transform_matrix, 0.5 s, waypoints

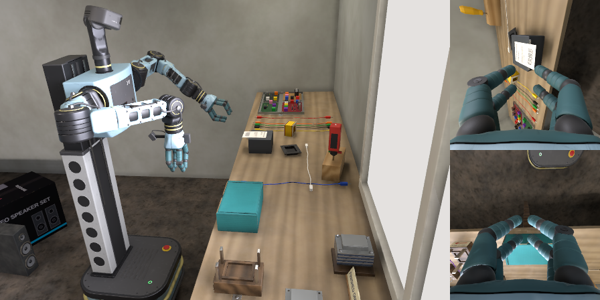R 397 -249 193, 0 0 -100, 1 100 0, 8, tips 18 -12 131, 19 12 131, -19 12 131, -19 -11 131. L 460 329 174, 79 -1 -61, -61 0 -79, 29, tips 18 22 131, 19 -22 131, -19 -22 131, -19 22 131. Base. Camera 796 -1343 776, -19 89 -42, 98 18 -6
right matrix: -1.000 0.010 0.004 0.397 0.010 1.000 0.001 -0.249 -0.004 0.001 -1.000 0.193; gripper: 0.008; thumb: 0.018 -0.012 0.131; index: 0.019 0.012 0.131; middle: -0.019 0.012 0.131; ring: -0.019 -0.011 0.131
left matrix: -0.002 -0.611 0.791 0.460 -1.000 -0.003 -0.005 0.329 0.006 -0.791 -0.611 0.174; gripper: 0.029; thumb: 0.018 0.022 0.131; index: 0.019 -0.022 0.131; middle: -0.019 -0.022 0.131; ring: -0.019 0.022 0.131
base: 0.000 0.000 0.000

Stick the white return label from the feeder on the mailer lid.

right matrix: -1.000 0.009 0.002 0.398 0.009 1.000 0.001 -0.249 -0.002 0.001 -1.000 0.192; thumb: 0.019 -0.012 0.131; index: 0.019 0.011 0.131; ring: -0.019 -0.012 0.131
left matrix: -0.014 -0.562 0.827 0.495 -1.000 0.009 -0.011 0.328 -0.002 -0.827 -0.562 0.131; gripper: 0.021; thumb: 0.018 0.019 0.132; index: 0.019 -0.019 0.131; middle: -0.019 -0.019 0.131; ring: -0.019 0.019 0.131
